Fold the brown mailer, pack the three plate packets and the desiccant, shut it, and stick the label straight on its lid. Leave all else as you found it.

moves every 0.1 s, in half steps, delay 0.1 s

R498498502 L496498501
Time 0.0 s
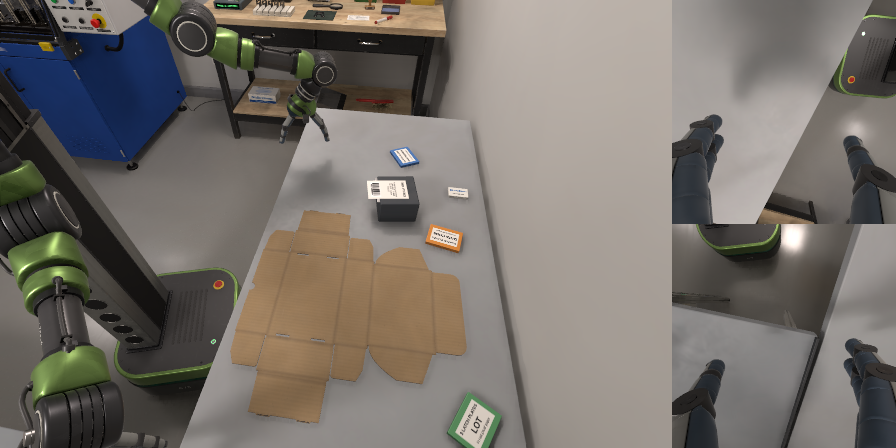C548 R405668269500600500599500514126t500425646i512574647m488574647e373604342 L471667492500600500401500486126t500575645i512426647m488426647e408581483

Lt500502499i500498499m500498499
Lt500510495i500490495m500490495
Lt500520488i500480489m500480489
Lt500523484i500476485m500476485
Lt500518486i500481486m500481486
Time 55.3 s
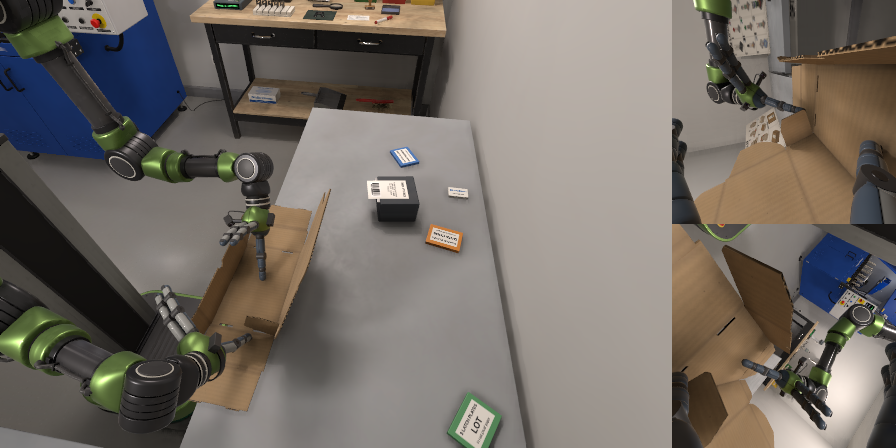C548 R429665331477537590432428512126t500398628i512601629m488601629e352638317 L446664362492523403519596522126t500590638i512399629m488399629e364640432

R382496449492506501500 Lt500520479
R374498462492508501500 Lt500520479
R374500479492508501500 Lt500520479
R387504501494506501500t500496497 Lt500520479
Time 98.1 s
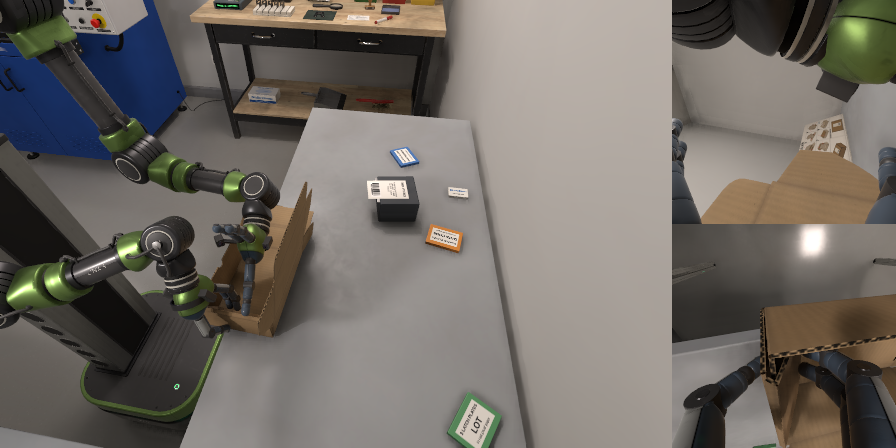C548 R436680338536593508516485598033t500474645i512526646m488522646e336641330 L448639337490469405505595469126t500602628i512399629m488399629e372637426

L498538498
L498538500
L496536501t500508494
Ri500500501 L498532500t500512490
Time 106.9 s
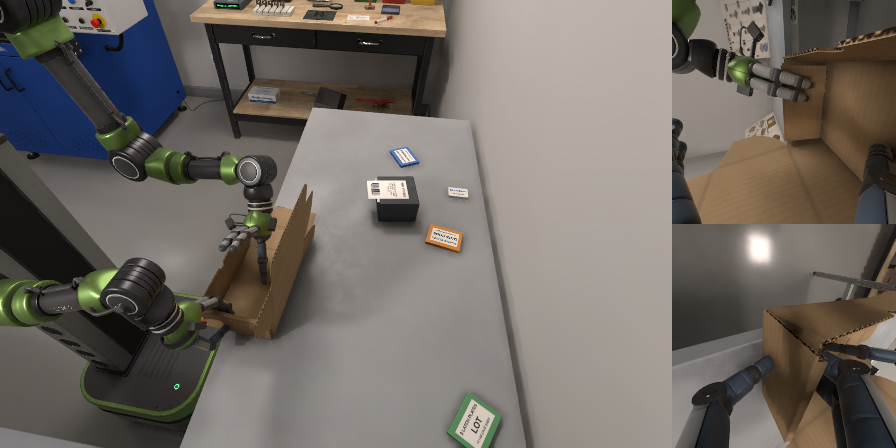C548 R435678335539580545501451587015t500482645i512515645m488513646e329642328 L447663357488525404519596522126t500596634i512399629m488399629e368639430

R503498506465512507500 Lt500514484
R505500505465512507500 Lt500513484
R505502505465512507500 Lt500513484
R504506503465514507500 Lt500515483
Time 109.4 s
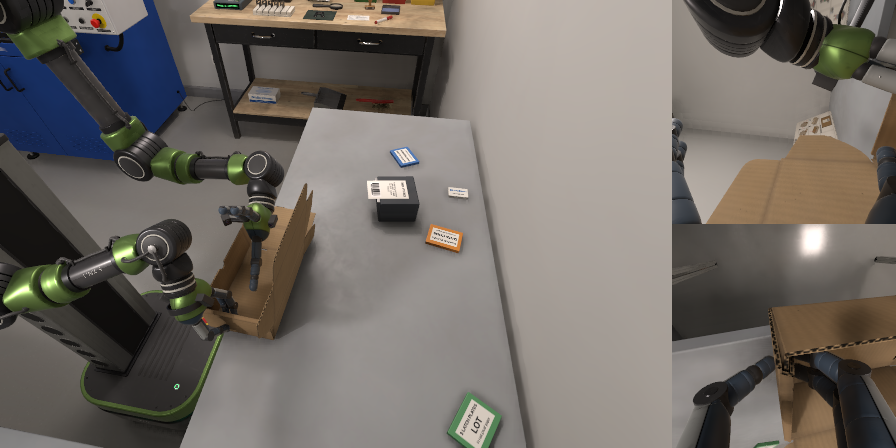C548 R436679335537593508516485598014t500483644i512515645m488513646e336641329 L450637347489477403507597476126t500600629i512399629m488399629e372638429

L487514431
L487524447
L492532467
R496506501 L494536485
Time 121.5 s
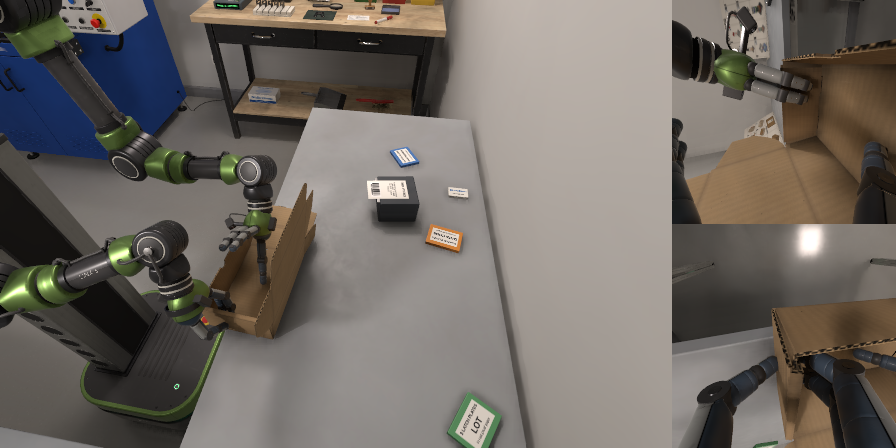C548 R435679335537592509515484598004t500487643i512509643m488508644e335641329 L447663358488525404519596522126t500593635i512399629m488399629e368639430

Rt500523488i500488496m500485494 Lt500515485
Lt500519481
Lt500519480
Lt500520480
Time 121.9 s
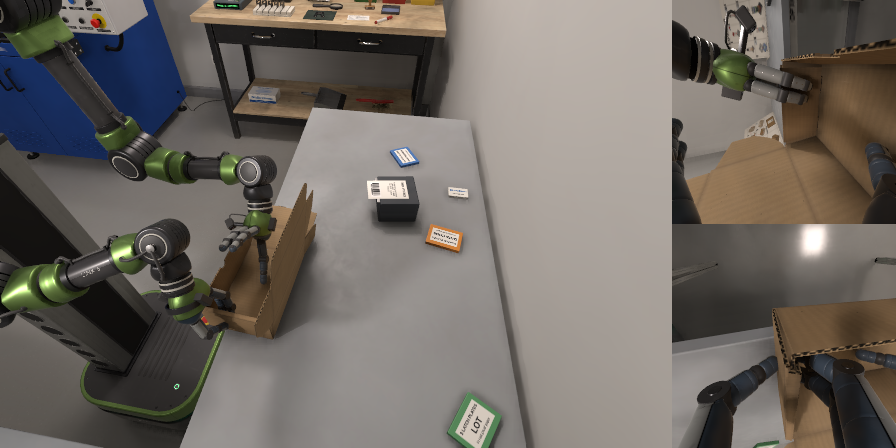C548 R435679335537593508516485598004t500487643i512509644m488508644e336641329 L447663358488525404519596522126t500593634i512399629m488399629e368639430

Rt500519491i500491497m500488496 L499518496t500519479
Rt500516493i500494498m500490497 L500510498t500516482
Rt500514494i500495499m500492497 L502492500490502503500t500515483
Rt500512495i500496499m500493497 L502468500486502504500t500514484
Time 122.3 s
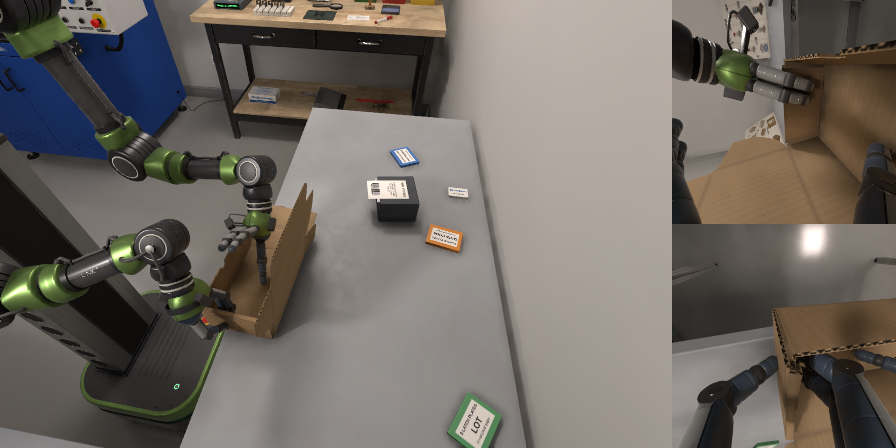C548 R435679335537593508516485598005t500487643i512510644m488509645e336641329 L447663357488525404519596522126t500595634i512399629m488399629e368639430

Ri500496499m500493498 L504438499480500505500t500512486
Rt500510496i500496499m500493498 L508412501473498508500t500510486
Rt500509497i500496499 L508400501465498509500t500502497
Rt500508497 L510400497457498510500t500501499
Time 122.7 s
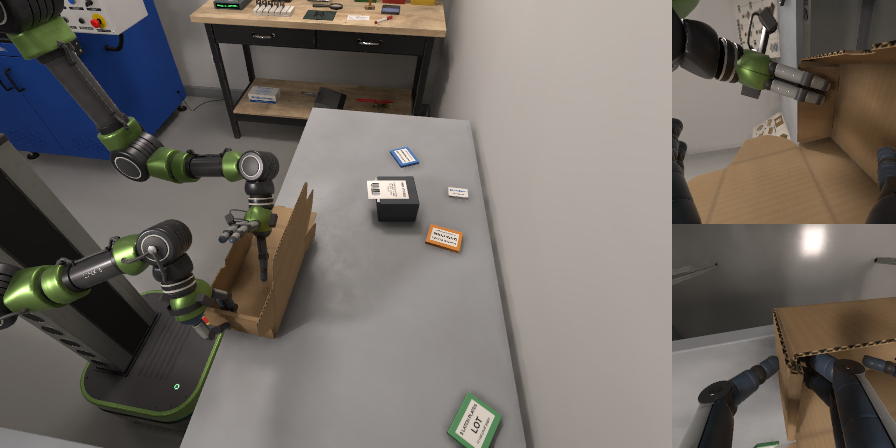C548 R436679335537593508516485598006t500488643i512512645m488511646e336641329 L448656357487517402517597515126t500603627i512399629m488399629e369639430

L510414485455498510500
Ri500496499m500493498 L507434465453498512500
L503456445455498512500
L499472432457498512500t500501500
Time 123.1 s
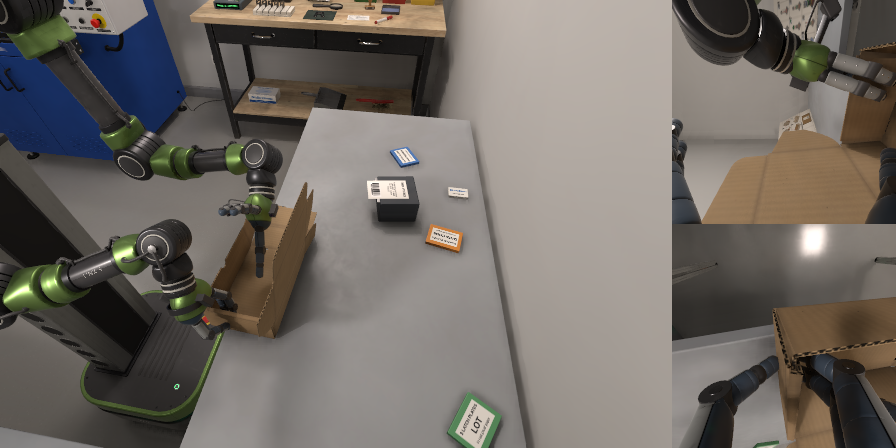C548 R436679335537593508516485598006t500488644i512512645m488511646e336641329 L450641355488494401511599492126t500603627i512399629m488399629e371638431

Rt500508497 L496484426465498509500
Rm500493497 L492496422474498505500t500499500
L488508427
Ri500497499 L486520439
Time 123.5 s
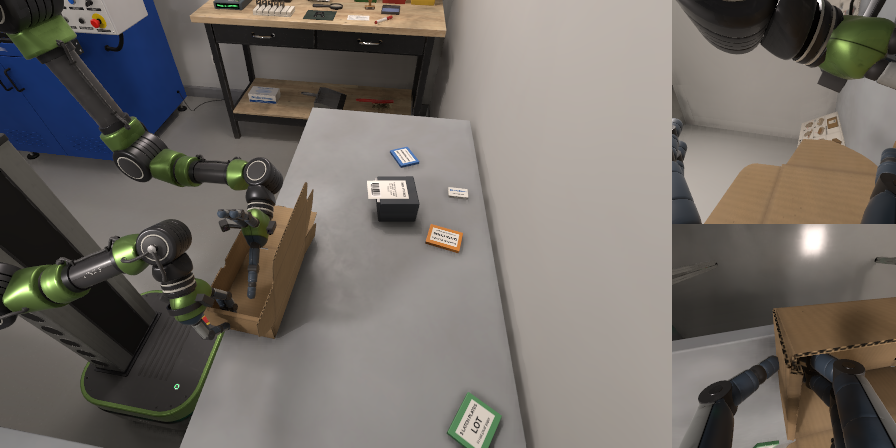C548 R436679335537593508516485598006t500488644i512512646m488511646e336641329 L450637344490473404506596472126t500604627i512399629m488399629e372638428

L488530459498500500500
R496506501 L491534479t500503498
R496508501 L495536493
R496510501 L498532498
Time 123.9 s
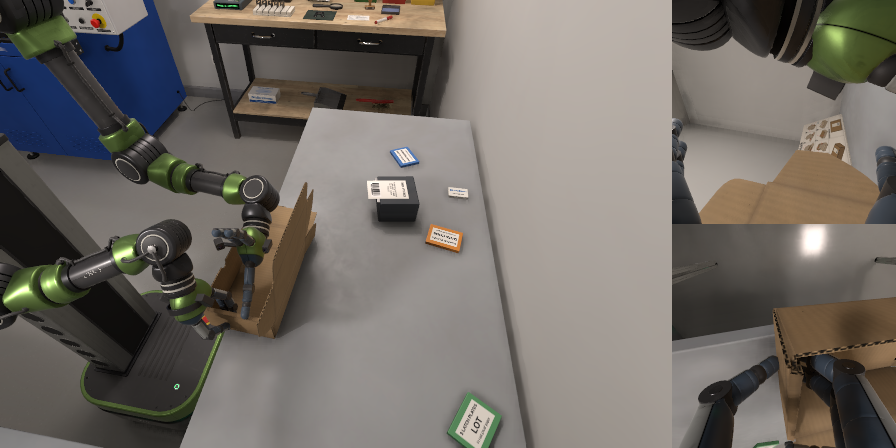C548 R436679335537593508516485598006t500488644i512512646m488511646e336641329 L448641336490470405506595469126t500601628i512399629m488399629e372637426

R498512502 L498530500
R498514502 L498532500t500504496
R498514502 L498532500t500507493
R498516500 L498530500t500511490
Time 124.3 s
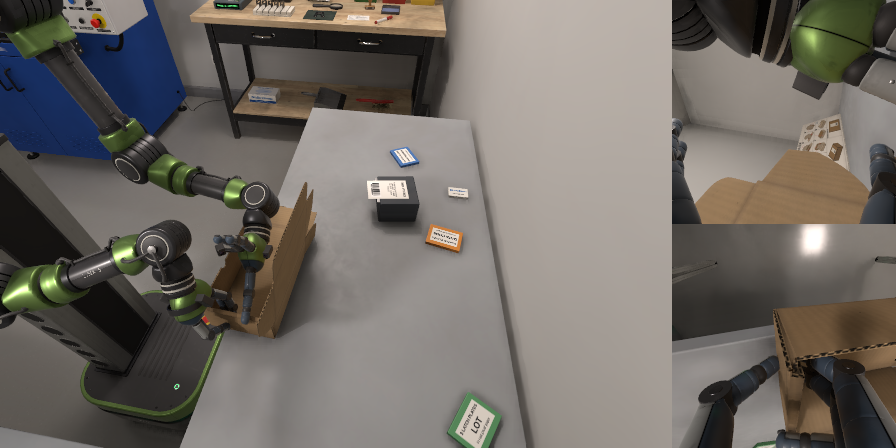C548 R436679335537592508516485598006t500488643i512512646m488511646e336641329 L448644335490469405506595468126t500595633i512399629m488399629e373637426

L498526500t500515487
Lt500519484
R498512502 L498522500t500522481
Lt500524478
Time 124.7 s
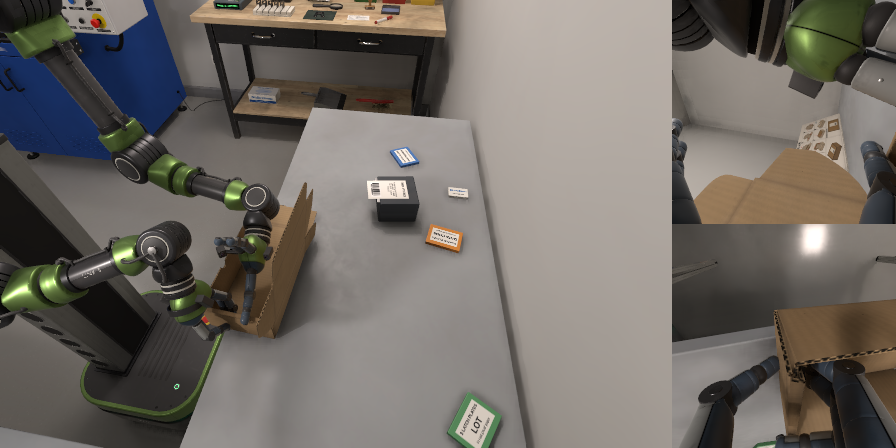C548 R436680335537592508516485598006t500488643i512512646m488511646e335641329 L448645336490469405507595468126t500589637i512399629m488399629e373637426

Lt500526475
Lt500526472
Lt500526472
Rt500509497i500495498m500492498 Lt500525472
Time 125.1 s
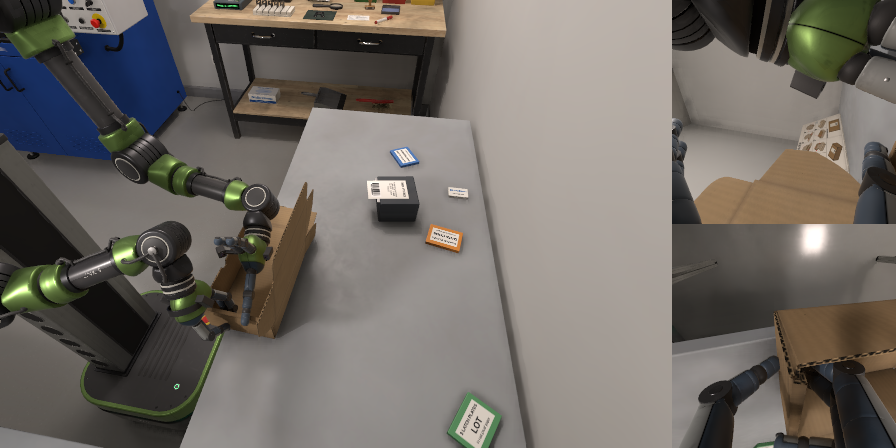C548 R436680335537592508516485598005t500489643i512512646m488511646e335641329 L448645335490469406507594468126t500594635i512399629m488399629e373637425

R498506502t500516492i500488495m500486494 Lt500523474
R498504500t500521488i500484492m500482491
Rt500521488i500485493 L501528504504500503500t500521476
Rt500521488i500485493m500482491 Lt500520478
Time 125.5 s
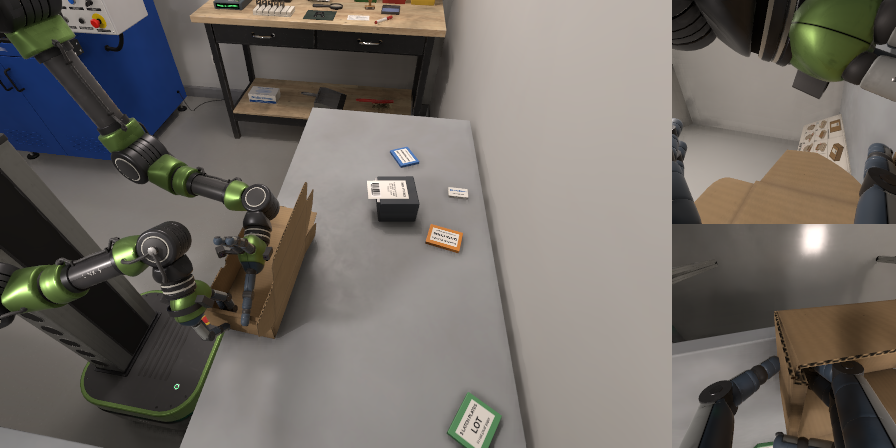C548 R436680335537592508516485598003t500490643i512510645m488510645e335641329 L448645335489468406507594467126t500596634i512399629m488399629e374637425

R498502502t500521489m500482492 Lt500519479
L498526502t500518480
Lt500517482
Lt500518480
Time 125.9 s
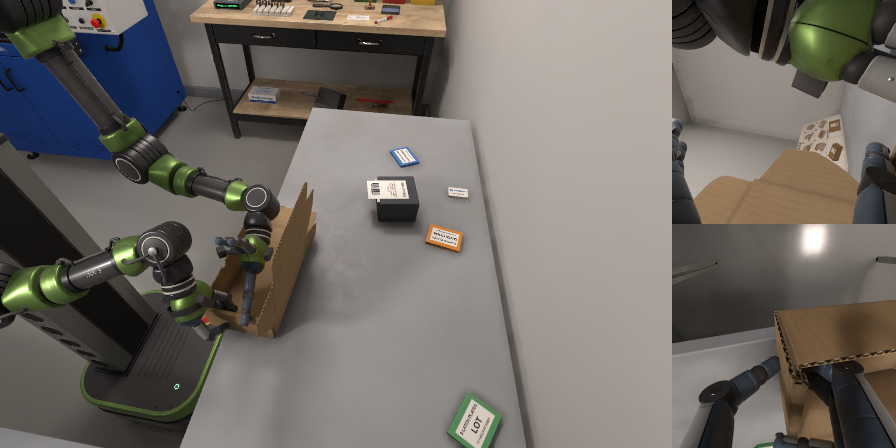C548 R436680335537593508516485598003t500490642i512510645m488510645e335641329 L448645335490468406506594468126t500594635i512399629m488399629e374637425

Lt500518480
Lt500518480
Lt500519480
Lt500521478
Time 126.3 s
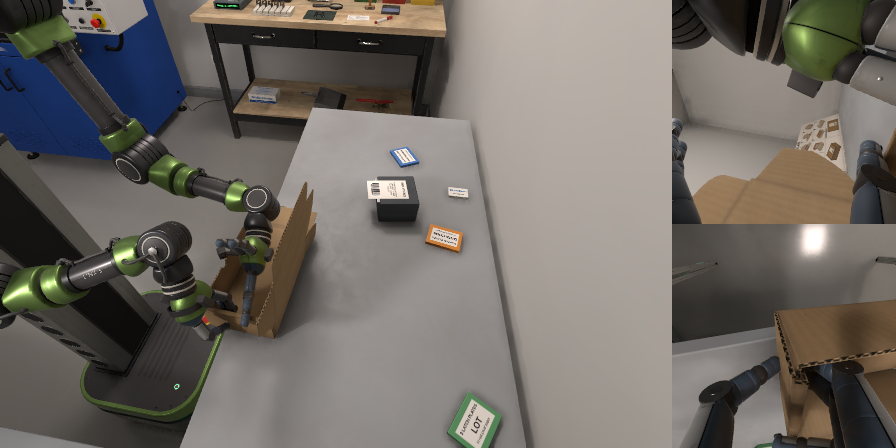C548 R436680335537593508516485598003t500490642i512510645m488510645e335641329 L448646335490469405506595468126t500589639i512399629m488399629e374637425

L496510503t500521478
L496508503t500521478
L497502504t500521478
L497498504t500521478
L497492504t500520478
L497490504t500519479
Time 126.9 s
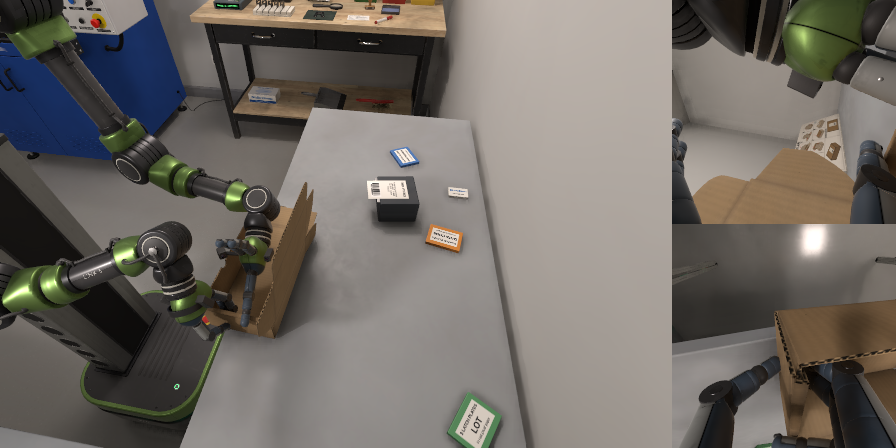C548 R436680335537593508516485598003t500490642i512510645m488510646e335641329 L448646335490469405506595468126t500591638i512399629m488399629e373637425

L497486504t500518480
L497486504t500517481
L498488502t500515482
Lt500513484
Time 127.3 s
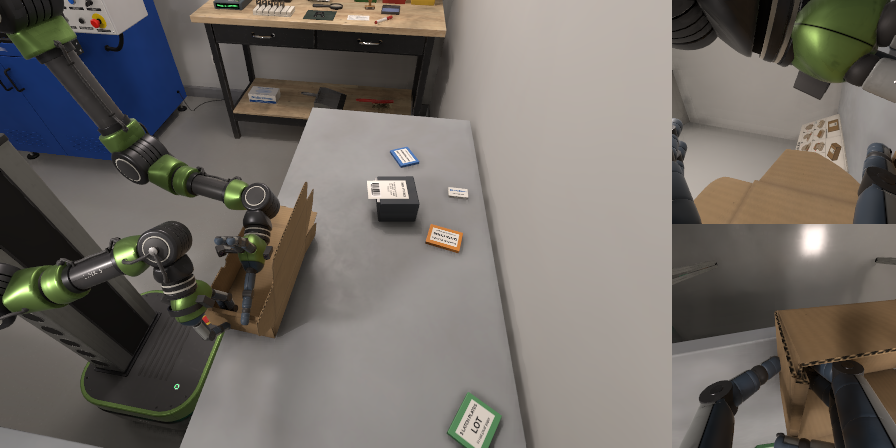C548 R436680335537593508516485598003t500490642i512511645m488510646e335641329 L448644335490469405505595469126t500596634i512399629m488399629e373637426

L498494500t500508491
Lt500506494
Lt500504495
Rm500481491 Lt500505495
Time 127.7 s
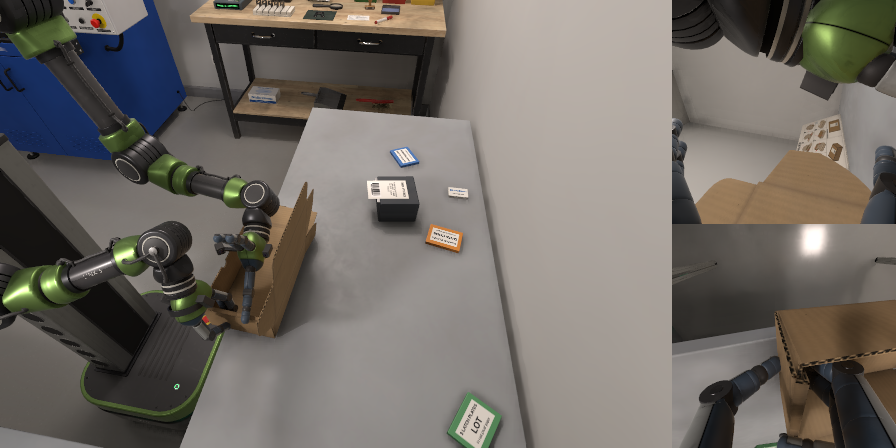C548 R436680335537593508516485598003t500490642i512511645m488510646e335641329 L448643335490469405505595469126t500600629i512399629m488399629e373637426

Lt500505495
Lt500506494
Lt500506494
Lt500507493
Rt500516492i500488494m500485493 L498504502t500508492
R498504500t500513495i500490496m500488495 L498506502t500509491
R498506500t500511496i500492497m500489496 L498510502t500510491
R498508500t500509497i500493497 L498514502t500511490
R498512500t500509497i500494498m500490496 L498522500t500512489
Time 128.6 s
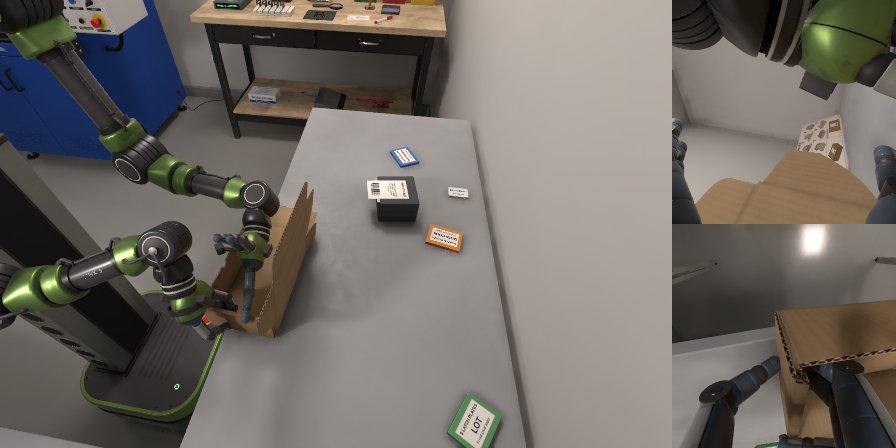C548 R436680335537593508516485598004t500490643i512511645m488510646e335641329 L448643335490469405505595469126t500599630i512399629m488399629e373637426

R498514500t500508497m500491496 L498530502
R498518500i500495498m500491497 L500534500t500513487
R498520500t500507498m500492497 L500538500t500515485
R498522500 L500538500t500517482
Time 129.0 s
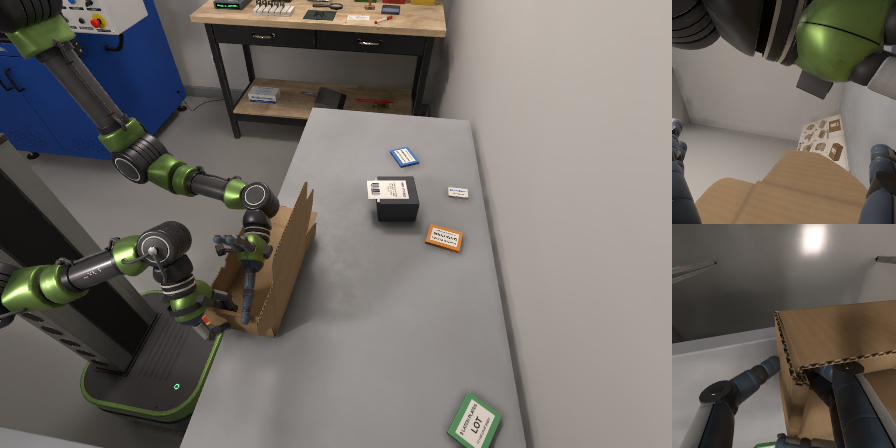C548 R436680335537592508516485598004t500489643i512511645m488510646e335641329 L448644336490469406506595468126t500597633i512399629m488399629e373637426

Rt500506498i500495498 L498538500t500520479
R500514500 L498536502t500522476
Lt500523475
Ri500496499m500493497
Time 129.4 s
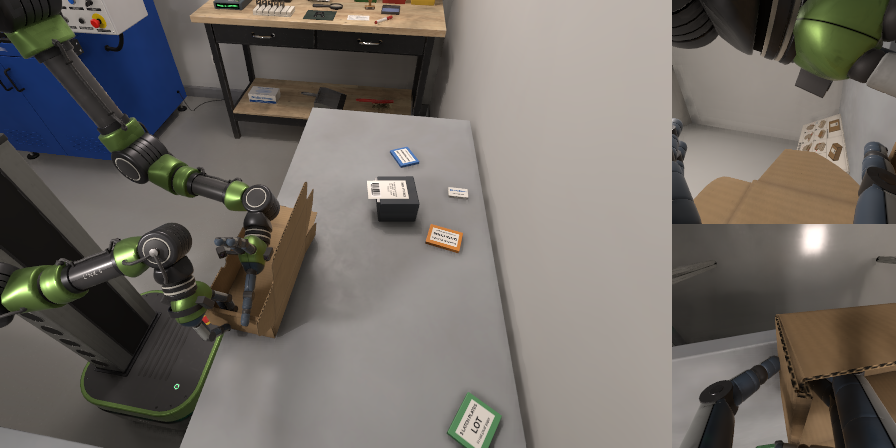C548 R436681335537592508516485598004t500489643i512511645m488510646e335641329 L448646335490468406506594468126t500593636i512399629m488399629e374637425

Lt500524473
Lt500524474
Lt500523475
Lt500521477
Lt500520478
Lt500519479
Lt500519480
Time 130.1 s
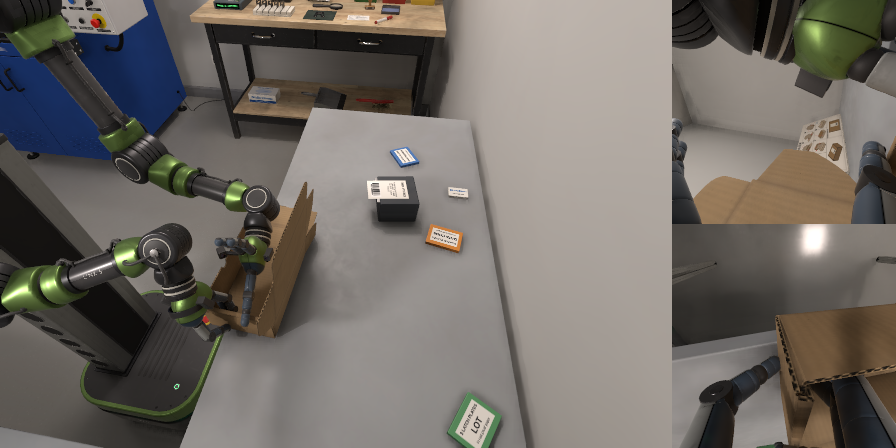C548 R436682335537592508516485598004t500489643i512511645m488511646e335641329 L448646335490468406506594467126t500592637i512399629m488399629e374637425

R500506500t500511496i500492497m500489496 Lt500519480
R500496500t500519490i500485493m500482492 Lt500520479
R500490500t500521489i500484492m500480491 Lt500522477
R500488500i500483492 Lt500523477
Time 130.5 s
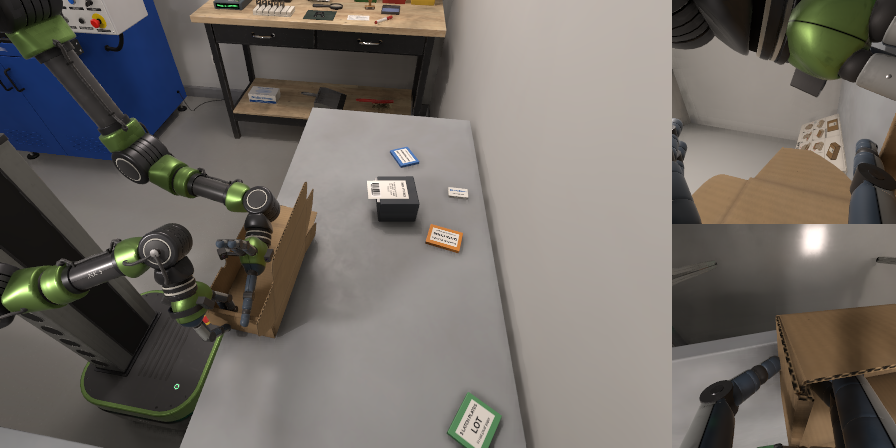C548 R436682335537593508516485598004t500490643i512511645m488510646e335641329 L448647336490469406506595468126t500587640i512399629m488399629e374637425

Lt500523477
Lt500524476
Ri500484492 Lt500524476
Lt500524476
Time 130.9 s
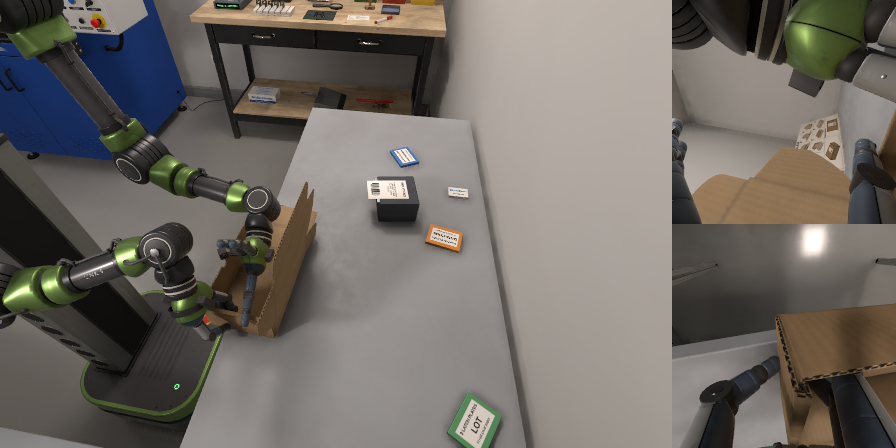C548 R436681335536593508516485598003t500490643i512510645m488510646e335641329 L448647336490469405506595468126t500586641i512399629m488399629e374637425

Lt500524476
Lt500524476
Lt500524476
Lt500524476
L494518501t500524476
L494516501t500524476
L494512501t500524476
L494508501t500524476
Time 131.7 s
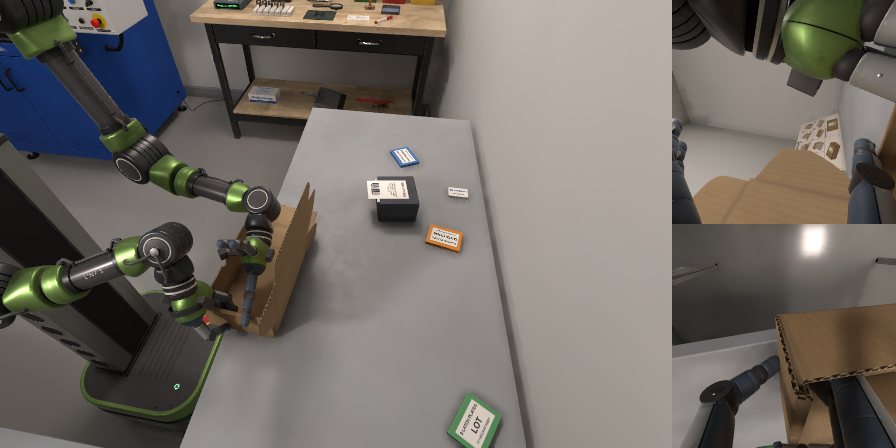C548 R436681335536593508516485598003t500490643i512510645m488510646e335641329 L449647335490469405506595468126t500585641i512399629m488399629e374637425

L494502501t500524476
L494498501t500523477
L494494503t500522477
L494492503t500521478
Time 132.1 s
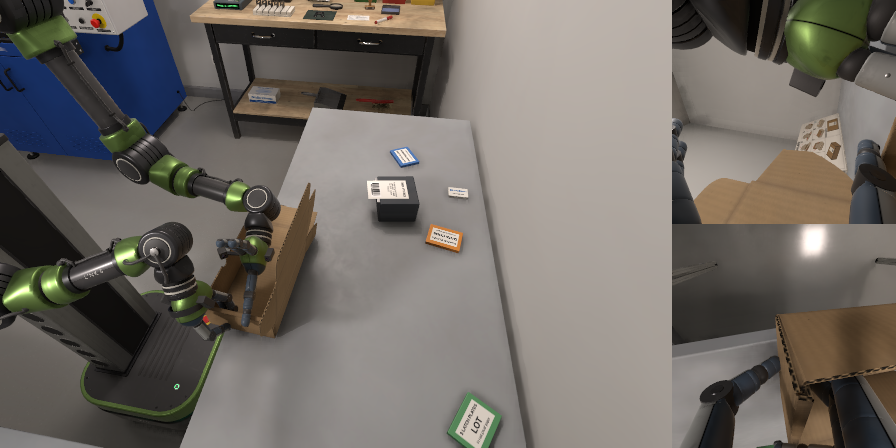C548 R436681335536593508516485598003t500490643i512510645m488510646e335641329 L449646335490469405506595468126t500589639i512399629m488399629e373637425

L495490505t500519479
L495488505t500518480
L496488503t500517481
L496490503t500516481
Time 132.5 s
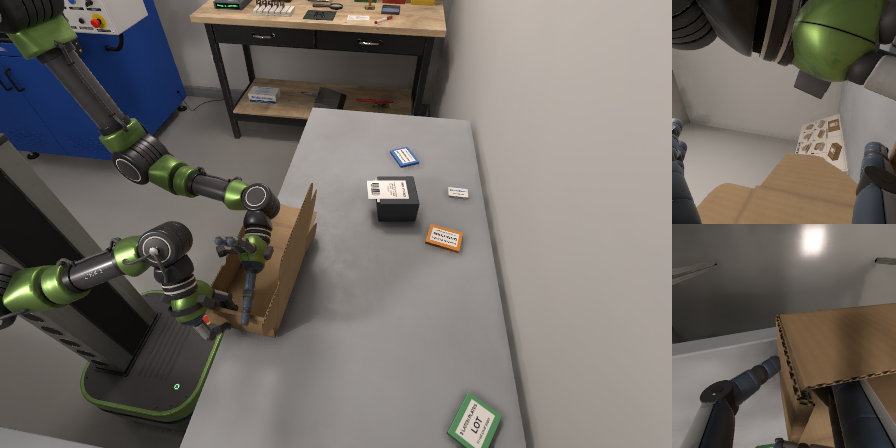C548 R436680335537593508516485598003t500490643i512511645m488510646e335641329 L448644335490469405506595469126t500594635i512399629m488399629e373637426

Lt500513485
hold
hold
Lt500510489
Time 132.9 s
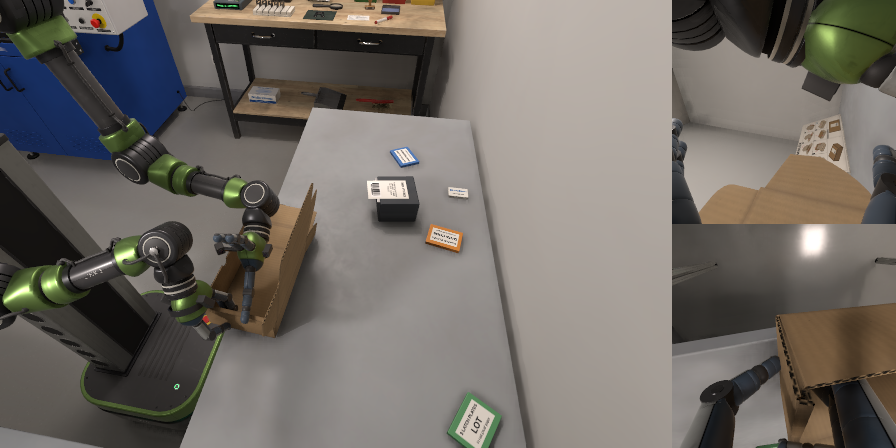C548 R436680335537593508516485598003t500490643i512511645m488510646e335641329 L448643335490469405505595468126t500598630i512399629m488399629e373637426

Lt500514486
R498500500 Lt500516485
Lt500515485
Lt500514483
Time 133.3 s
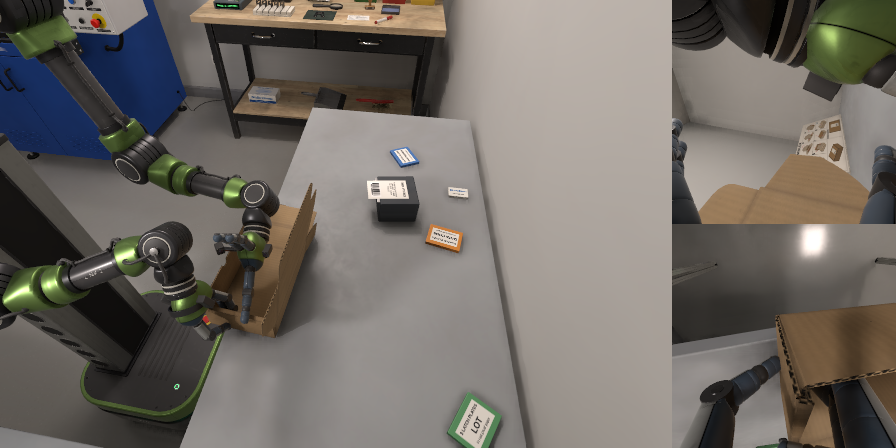C548 R436681335536593508516485598003t500490643i512511645m488510646e335641329 L448643335490469405505595468126t500600630i512399629m488399629e373637426

Rt500519490i500486493m500482491 Lt500515482
Rt500515493i500489495m500485493 L500506502t500512485
R498500500t500512494i500491496m500487494 L500512502t500510486
R498502500t500510496i500492497m500489495 L500518502t500509488
